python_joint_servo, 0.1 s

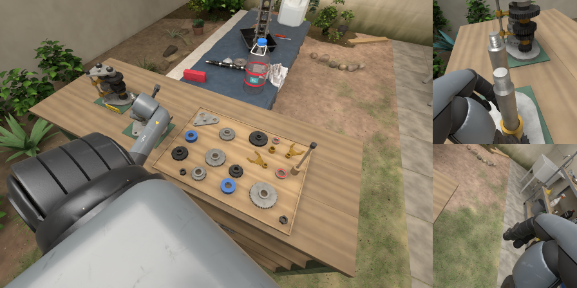R joints 5 135 -29 134 70 -17 62, 487 -380 331, 0 0 -100, 100 0 0, 96, tips 17 -13 122, 29 106 123, 6 107 125, -18 107 121. L joints -17 23 26 97 -7 -71 105, 338 678 111, 43 13 -89, 44 -90 8, 12, tips 16 -26 123, 25 -64 124, 6 -45 63, -14 -43 56. Torso joints 815. Base. Head 43 54. Camera 104 50 720, 43 40 -81, 68 -73 0
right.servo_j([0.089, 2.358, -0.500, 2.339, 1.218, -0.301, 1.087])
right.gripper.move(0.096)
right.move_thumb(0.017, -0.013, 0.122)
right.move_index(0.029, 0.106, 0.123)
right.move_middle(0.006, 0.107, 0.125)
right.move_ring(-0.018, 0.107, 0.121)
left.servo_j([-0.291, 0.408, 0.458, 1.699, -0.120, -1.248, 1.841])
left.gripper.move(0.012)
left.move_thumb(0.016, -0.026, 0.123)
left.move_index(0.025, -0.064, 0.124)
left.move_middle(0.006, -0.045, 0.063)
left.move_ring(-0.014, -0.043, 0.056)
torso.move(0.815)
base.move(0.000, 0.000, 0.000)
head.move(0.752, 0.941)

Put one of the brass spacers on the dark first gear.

right.servo_j([0.090, 2.360, -0.499, 2.340, 1.221, -0.302, 1.087])
left.servo_j([-0.281, 0.393, 0.432, 1.613, -0.153, -1.167, 1.880])
left.gripper.move(0.000)
left.move_thumb(0.022, -0.047, 0.117)
left.move_index(0.024, -0.047, 0.119)
left.move_ring(-0.013, -0.043, 0.056)
